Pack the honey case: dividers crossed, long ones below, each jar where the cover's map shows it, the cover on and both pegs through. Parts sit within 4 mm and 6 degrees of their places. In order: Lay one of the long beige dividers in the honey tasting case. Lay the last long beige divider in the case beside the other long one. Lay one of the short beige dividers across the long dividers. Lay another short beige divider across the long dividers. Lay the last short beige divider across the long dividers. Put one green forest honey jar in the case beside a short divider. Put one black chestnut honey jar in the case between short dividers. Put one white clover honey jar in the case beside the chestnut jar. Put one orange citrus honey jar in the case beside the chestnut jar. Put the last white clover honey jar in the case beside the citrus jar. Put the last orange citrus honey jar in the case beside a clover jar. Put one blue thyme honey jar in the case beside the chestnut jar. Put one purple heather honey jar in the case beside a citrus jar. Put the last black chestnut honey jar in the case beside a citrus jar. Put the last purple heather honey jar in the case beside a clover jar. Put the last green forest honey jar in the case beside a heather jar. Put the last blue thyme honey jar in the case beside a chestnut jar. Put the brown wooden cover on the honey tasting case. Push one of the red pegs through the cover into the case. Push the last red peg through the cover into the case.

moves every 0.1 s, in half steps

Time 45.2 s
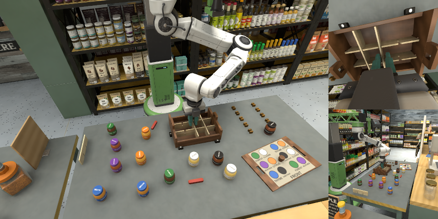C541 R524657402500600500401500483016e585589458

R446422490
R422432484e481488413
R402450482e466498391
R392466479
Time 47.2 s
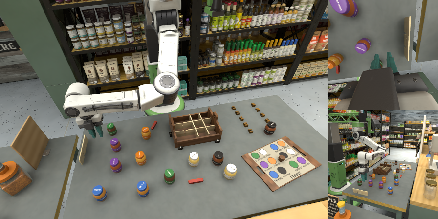C541 R410650382501600501401501484022e495594388

R393514477e394486505
R403516479e402486510
R426518483
R456518488
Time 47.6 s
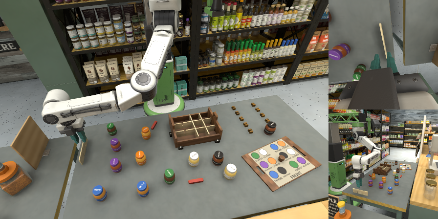C541 R392654379501600500401501484022e475591391

R482514492
R494506496
hold
hold
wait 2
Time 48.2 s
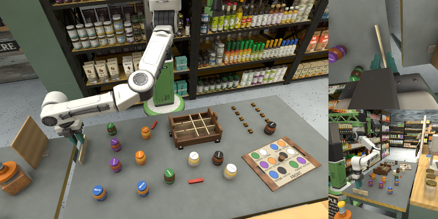C541 R391656378500600500401500484022e472591391

R500500500
hold
R500500500
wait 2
R504512498
R506526500
R506536500500498500500
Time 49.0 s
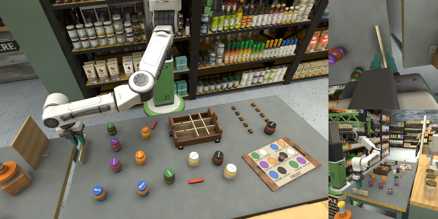C541 R391658378500600500401500484022e472593392

R503538501500498500478
R500532500
R500524500
R500512500
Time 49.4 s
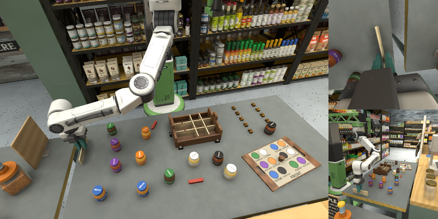C541 R392665378500600500401500483009e472596394

hold
hold
hold
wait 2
R500488500
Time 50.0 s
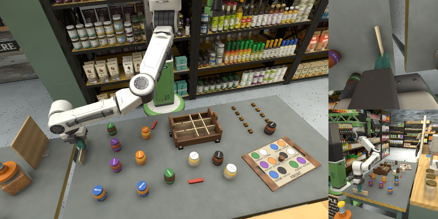C541 R392666378500600500401500483003e472596394

R500474500
R503454501e510478487
R510440503e517472482
R533430506e539474480
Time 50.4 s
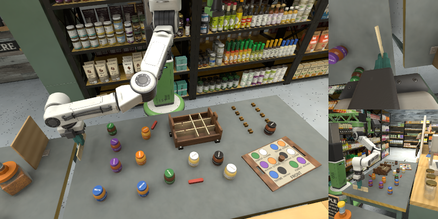C541 R393657378500600500401500483003e474593391

R557426511e564480478
R580436517e585488480
R595450520e596498487
R602462521e601502493
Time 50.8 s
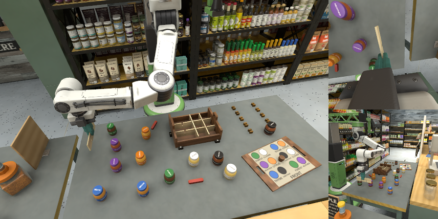C541 R408644380500600499401499483003e490590387

R606472521e604504501
R609476522e604504507
R609478522e604498511
R606478521e605472509
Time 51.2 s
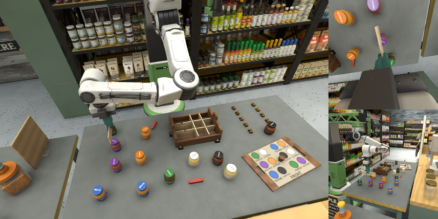C541 R430638385500600499401500483003e512590388

R607478523e608470516
R609478522e606482528
R609478522e606486537
R608480521e608462538
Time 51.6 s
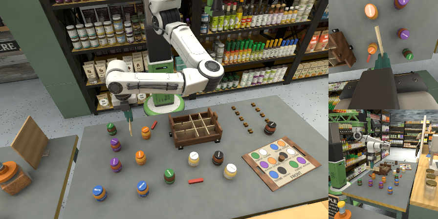C541 R453634389500600499401500483003e535585393

R608482521e610456546
R609484522e604472559
R609488522e601486573
R609494522e600492585
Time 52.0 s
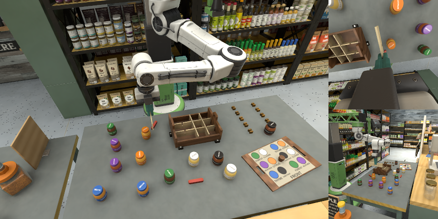C541 R476630393500600500401500483003e557579405

R609500522e593492594
R606510521e587496603
R603522520e576498607
R596540519e564506608
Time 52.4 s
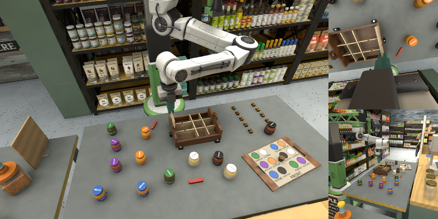C541 R501634398500600500401500483003e576578426

R587556516e545516600
R561568512e527524576
R535568507
R517554504
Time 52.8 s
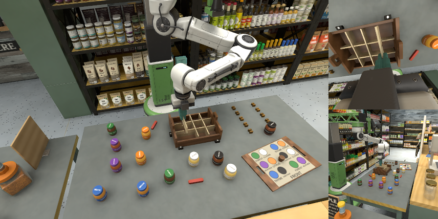C541 R512647400500600500401500483003e583583443

R507536501
R502518499
hold
R498500501
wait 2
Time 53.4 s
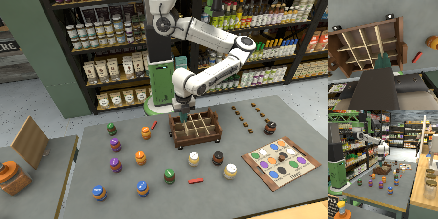C541 R513651400500600500401500483003e582585444

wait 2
R500508500
R499518503
R499522503
R500522500
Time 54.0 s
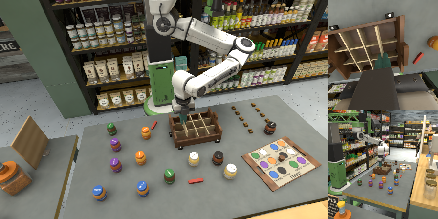C541 R513654400500600500401500483003e582587445

R500524500
R500524500
R500526500
R500528500
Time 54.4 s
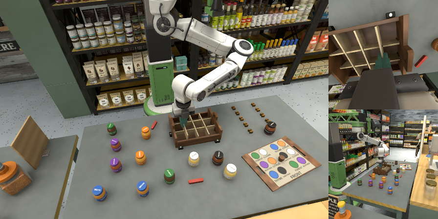C541 R513659400500600500401500483003e581590446

R500526500
R500520500
R498512501
hold
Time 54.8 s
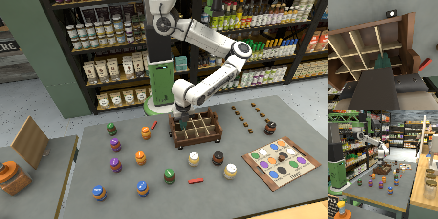C541 R513664400500600500401500483003e580592446

hold
hold
R500500500501502502513
hold
